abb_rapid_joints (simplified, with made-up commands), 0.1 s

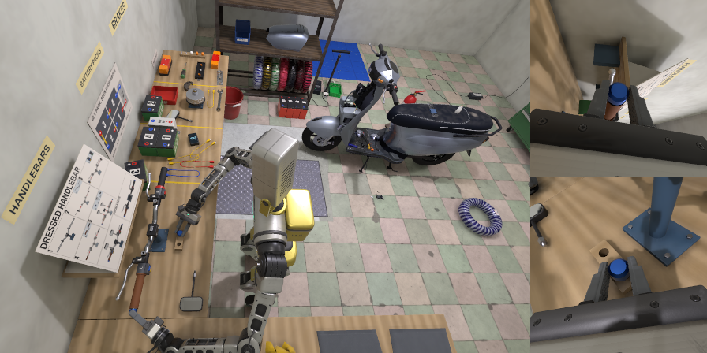R joints 34 42 -64 104 -124 30 -9, 451 -35 44, 42 71 -57, 86 -51 0, 28. L joints 15 52 -25 74 -3 41 -39, 561 339 160, 80 -58 14, -17 0 98, 28. Torso joints 460. Base. Camera 201 466 1353, -12 -54 -83, -99 4 12
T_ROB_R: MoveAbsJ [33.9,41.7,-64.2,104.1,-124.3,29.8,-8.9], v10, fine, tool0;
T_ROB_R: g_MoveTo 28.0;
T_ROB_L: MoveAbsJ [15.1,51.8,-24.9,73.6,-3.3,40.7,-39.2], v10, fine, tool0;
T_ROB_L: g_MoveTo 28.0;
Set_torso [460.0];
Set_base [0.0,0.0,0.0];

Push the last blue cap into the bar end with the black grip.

T_ROB_R: MoveAbsJ [34.7,42.6,-63.0,106.8,-124.4,32.1,-7.2], v150, fine, tool0;
T_ROB_R: g_MoveTo 0.3;
T_ROB_L: MoveAbsJ [14.9,51.4,-25.1,75.5,-3.7,39.2,-39.4], v80, fine, tool0;
T_ROB_L: g_MoveTo 0.0;
